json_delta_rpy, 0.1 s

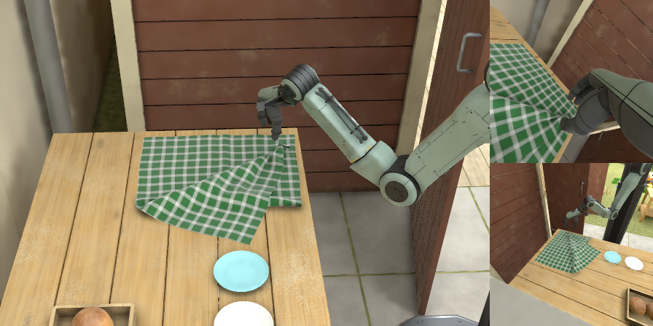R 525 -413 137, 1 -7 -100, 31 -95 7, 48, tips 19 23 149, 28 90 150, 5 90 150, -16 90 145. Camera 654 1113 1225, -3 -78 -62, -100 4 0

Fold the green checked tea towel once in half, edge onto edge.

{"arm": {"position": {"x": 7.6, "y": 20.6, "z": 6.4}, "rotation": {"roll": 0.2, "pitch": 0.0, "yaw": 3.6}, "grip": 0.42}}
